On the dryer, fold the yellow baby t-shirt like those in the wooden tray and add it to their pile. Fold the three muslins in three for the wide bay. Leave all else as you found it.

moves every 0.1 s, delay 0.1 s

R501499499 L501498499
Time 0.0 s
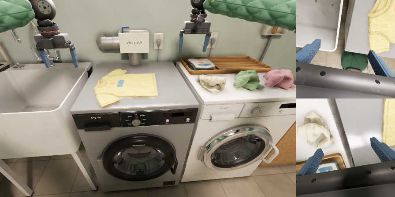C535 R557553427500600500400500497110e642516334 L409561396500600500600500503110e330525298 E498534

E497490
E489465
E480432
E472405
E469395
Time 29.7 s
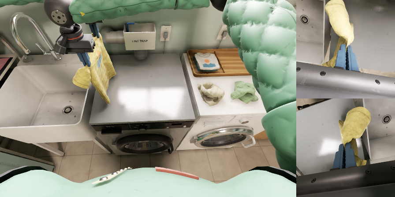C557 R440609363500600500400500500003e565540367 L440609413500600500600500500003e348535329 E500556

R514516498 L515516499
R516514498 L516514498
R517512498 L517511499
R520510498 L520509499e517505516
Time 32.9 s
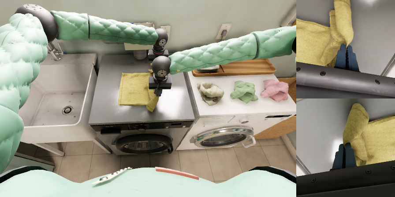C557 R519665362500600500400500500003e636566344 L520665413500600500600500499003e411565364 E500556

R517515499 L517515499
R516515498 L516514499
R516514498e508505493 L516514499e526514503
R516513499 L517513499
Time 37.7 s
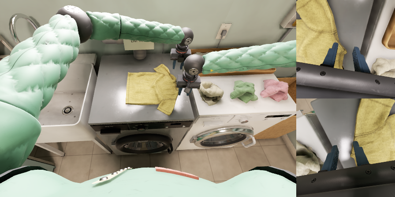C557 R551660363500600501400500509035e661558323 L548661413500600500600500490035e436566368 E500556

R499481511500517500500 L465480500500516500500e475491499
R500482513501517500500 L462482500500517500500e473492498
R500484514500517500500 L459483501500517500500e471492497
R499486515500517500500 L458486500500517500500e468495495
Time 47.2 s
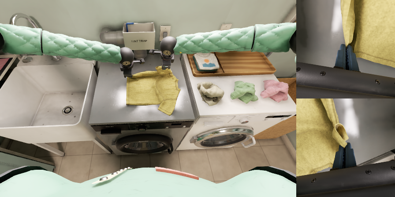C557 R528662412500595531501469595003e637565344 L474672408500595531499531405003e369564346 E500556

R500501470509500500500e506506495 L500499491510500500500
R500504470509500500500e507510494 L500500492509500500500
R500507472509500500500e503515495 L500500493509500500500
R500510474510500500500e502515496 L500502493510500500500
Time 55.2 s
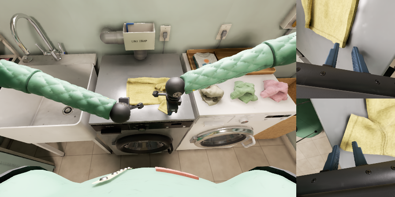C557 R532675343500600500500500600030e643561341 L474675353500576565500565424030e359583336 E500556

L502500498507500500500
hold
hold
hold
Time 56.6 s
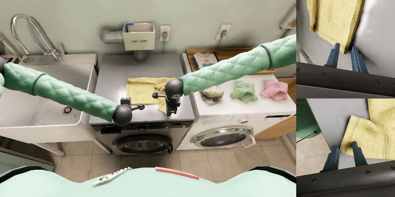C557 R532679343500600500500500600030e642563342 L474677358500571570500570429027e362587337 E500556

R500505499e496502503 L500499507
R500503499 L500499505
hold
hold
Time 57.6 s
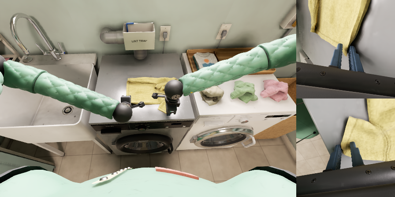C557 R531681344500600500501500600020e641564342 L474678360500571571500571429016e362586338 E500556

R500501502 L500501497
R501501502500500500494 L501501497501500500496
R501501503 L501501497
R501501504500500500504 L500501496
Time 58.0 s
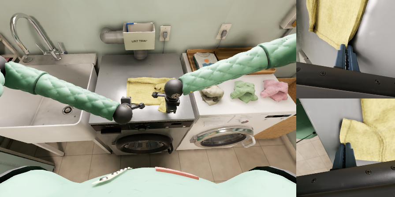C557 R532681346500600500501500600003e641563342 L475679359500570571500571430004e362586338 E500556

hold
hold
hold
R500501499500500500495 L500499499499500500495
hold
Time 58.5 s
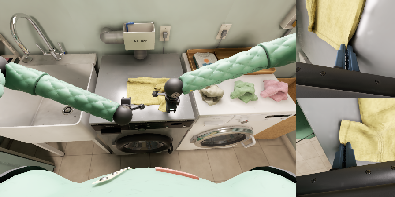C557 R532681347500600500501500600003e641563342 L474679359500570571500571430004e362587337 E500556

L500500498
hold
hold
L500499499
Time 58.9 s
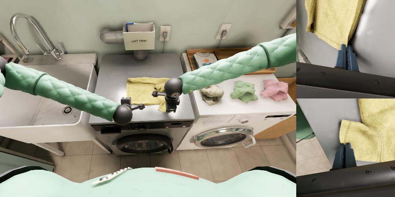C557 R531681347500600500501500600002e641563342 L474679359500571571500571429002e362587337 E500556

hold
hold
hold
hold
R500497499 L500497499
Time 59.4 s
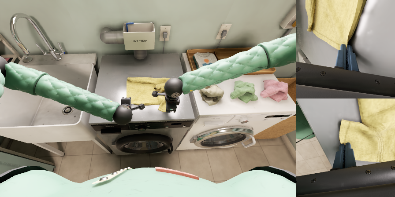C557 R531681347500600500501500600002e641563342 L474679359500571571500571429002e362587337 E500556

R500492500 L500494499498500500500
R500487501499500500500 L501492500494500500500
R500484501498500500500 L500492500490500500500
R500483503496500500500 L500491501488500500500e498480504
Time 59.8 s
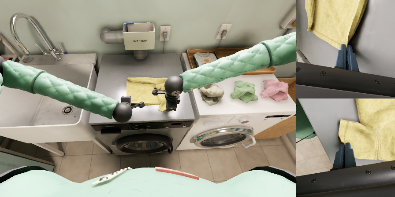C557 R531676347500600499501501600002e642561342 L474677359500576565500565424002e361584337 E500556

R500483505495500500500 L500491502487500500500e499478505
R500482507494500500500 L500491503487500500500e499478505
R500482508494500500500 L500492503487500500500
R499481511493500500500 L500490505487500500500
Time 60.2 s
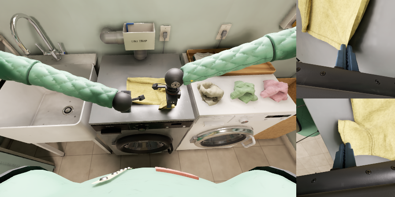C557 R531670350500600491501509600002e642556342 L474674360500587550500550413002e360575339 E500556

R499482514493500500500e495490504 L500490506487500500500
R499483516494500500500e493491505 L499491506487500500500
R500483519494500500500e493492505 L500491508487500500500
R500485521494500500500 L500493508487500500500
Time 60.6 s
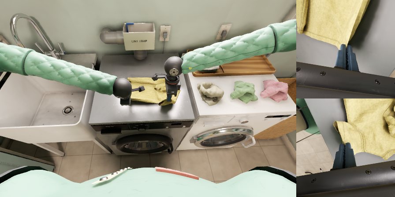C557 R531662357500598482501518598002e641551343 L474670363500594533500533406002e359568340 E500556

R499485523493500500500 L500492510487500500500
R499489524493500499500 L500495510487500500500
R499491525494500500500 L500495511488500500500
R499493526494500500500 L500496511487500500500e510491508
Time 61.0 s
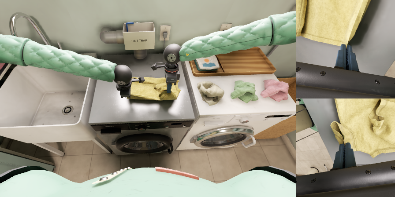C557 R531658366500596473501527596002e639549344 L474668367500598517500517402002e360564341 E500556

R499496526494500500500 L500498511487500500500
R499499527494500500500 L500498511487500500500
R499501526494500500500 L500500510488500500500
R499502525494500500500 L500501510488500500500
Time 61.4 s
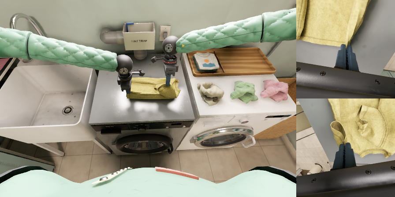C557 R530658379499593464501536593002e634552347 L474668372500600497500497400002e363561343 E500556

R499505523494500500500 L500502510487500500500
R499507521494500500500e479513511 L500503509487500500500
R499508519495500500500 L500504508488500500500
R500509517495500500500 L500505506488500500500
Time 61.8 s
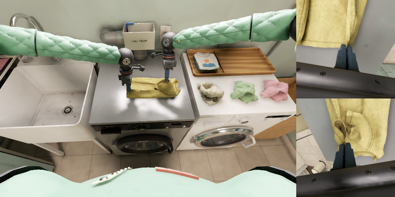C557 R530661388499590456501544590002e627557351 L474671377500598479500479402002e367564345 E500556

R500511514494500500500 L500506505487500500500
R500512513494500500500 L500505505487500500500
R499512511494500500500 L501506504487500500500
R500513508494500500500 L500506503488500500500e518513509
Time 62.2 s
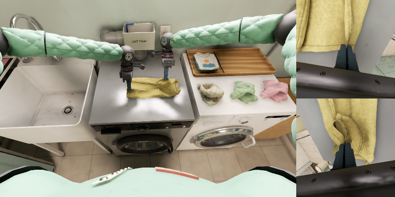C557 R530667394499585448501552585002e621563353 L474674379500592461500461408002e372569348 E500556

R500511505494500500500 L500505502488500500500
R500511503494499500500 L500504501487500500500
R501509502494500500500 L500504500487500500500
R500508501494500499500 L500504500488500500500
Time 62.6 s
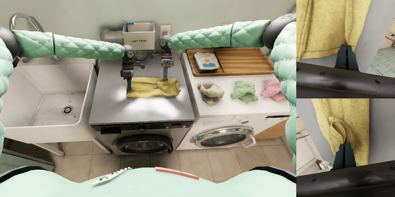C557 R530671396499580441500559580002e616568355 L474675380500583445500445417002e377573350 E500556

R500508500494500500500 L501504500488500500500
R500505499496500500500
hold
L500498498500500500500
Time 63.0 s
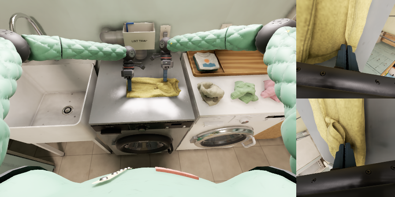C557 R530674396499577436501564577002e614571355 L474677380500577436500436423002e381577350 E500556

L500498498
hold
hold
R500499500 L500499501
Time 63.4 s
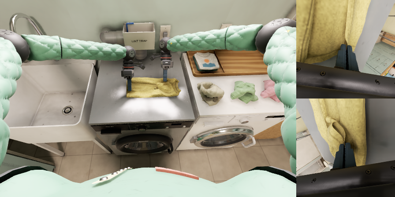C557 R530674397499577436501564577002e614571355 L474677380500577436500436423002e381577351 E500556

R500499501 L500499503
R500498502 L500499505
R500498503 L500498507
R499498503 L499498508
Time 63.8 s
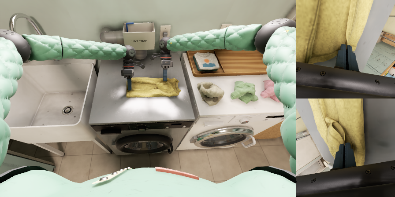C557 R530674397499577436501564577002e613571355 L474677382500577436500436423002e381577351 E500556

R499499503 L499498509e513501506
R500499502 L499498507e513502506
R500499502 L500498505
hold
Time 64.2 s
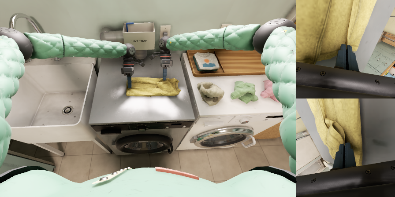C557 R529674399499577436501564577002e612572356 L474677386500577436500436423002e383576352 E500556

hold
L499498499
hold
hold
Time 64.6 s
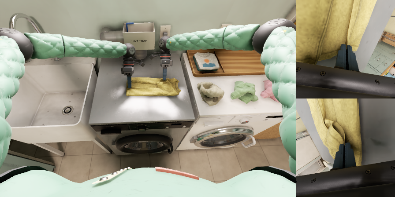C557 R529674399499577436501564577002e612572356 L474677386500577436500436423002e383576352 E500556

R501498499500500500510 L501499499500500501510
R501498499500500500506 L501498499500500501506
hold
R500498499 L500498499
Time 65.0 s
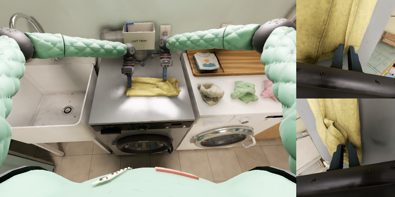C557 R530674399499577436501564577012e612572356 L474677386500577436500436423012e384576352 E500556

hold
hold
hold
hold
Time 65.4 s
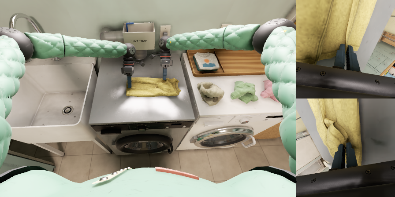C557 R529674399499577436501564577006e612572356 L474676386500577436500436423006e384576352 E500556

R500498499500500500506 L500498499500500500506
L500498500
R501497500500500500512 L500497501500500500512
R501496501 L500496501
R500495503e486502505 L501495502
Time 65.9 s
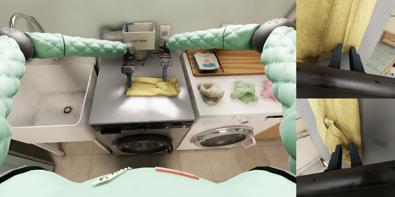C557 R530673400499577436501564577018e612571356 L474676387500577436500436423018e384576352 E500556

R500495505 L501494504
R500493509501500500504 L500492507500500500504
R500493511 L500490509
R500491512 L501489509
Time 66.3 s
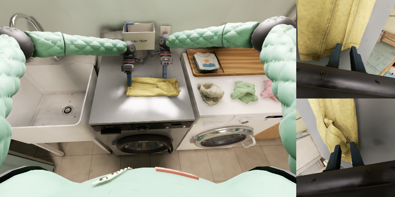C557 R529672403499577436501564577022e610570357 L474674389500577436500436423022e384575353 E500556

R500492509 L501489507
R501492506502497502503 L501490504502500498510
R503493502507492506500 L502491502506499496500
R506492499511488509500 L503491500509498494509
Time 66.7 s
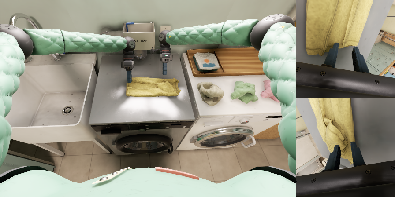C557 R530669407500578438497562578025e608569357 L474670392501578437499437422032e384574353 E500556

R509492496513487510500 L505491498510498494500e489497495
R513492495513487511500 L506491497510498494509e491497496
R516492494512487511500 L508491498509497493500e492499496
R518492493512487511500 L508491498509497493508e490501494
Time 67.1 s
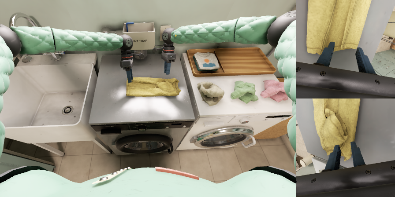C557 R535666405497589455471543586025e623563352 L477667392512586450496450413050e376570349 E500556

R517492493512488510500 L509492496509498494500
R518492493512487510503 L509492495510498494509
R518492492512487510500 L510491495510497493500
R518493491512487511500 L509491496509497493508
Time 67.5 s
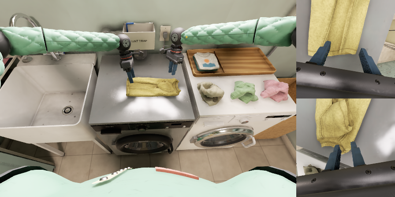C557 R542663403491595470450522584027e637561344 L480664391521590463495463407067e369569346 E500556

R516493491513488511500 L510491496509498493500
R514495492512488510500e525502481 L509492495509498494509
R511496493512487510500 L509493495510498494500
R509498494511487510500 L508493496510498493509
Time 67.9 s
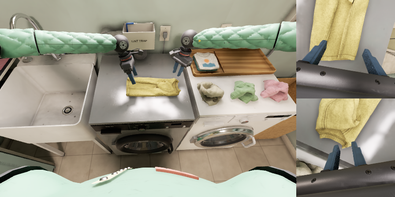C557 R547661400482597483436502577028e648560337 L484661390529592474495474403084e364569343 E500556

R507500493509489509500 L508494497509498493500e493504494
R506501493507490507500 L507494498509497493508e494502495
R506503492507490507500 L506495499510497493500
R506505492507490507500 L504495498510498493509
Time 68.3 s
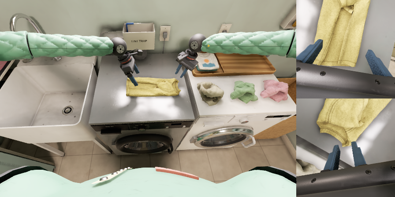C557 R551662398471595492424482562028e658563327 L487659389540591490498490401101e358569339 E500556

R506505492507490507500 L504496499509498493500
R505506492507490507500 L502497500507498495500
R505508492507490507500
R505508492507490507500
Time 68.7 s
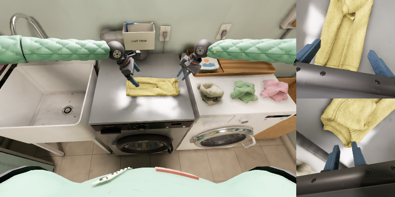C557 R553665395462593497418468548028e664567320 L489658389547588500499500400110e355570336 E500556

R505508492507490507500
R504508492507489507500
R504509492507489507500
R502507493507490507500
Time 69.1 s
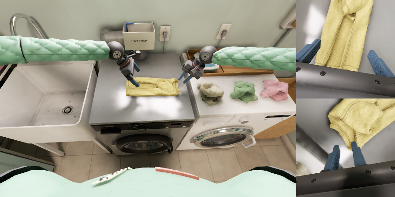C557 R555669392453588499416456531028e668571314 L489658389547588500499500400110e355570336 E500556

R502506494507490507500
R501505494508490507500e502511494
R501504495507490507500
R500503496507490507503
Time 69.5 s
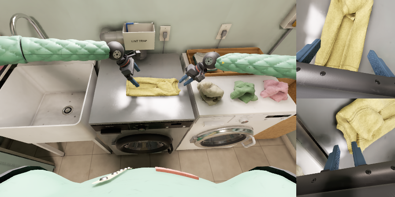C557 R556672390445583501418445514028e671575309 L489658390547588500499500400110e355570336 E500556

R499502497507490507500
R499500498506492506500
R499498499
hold
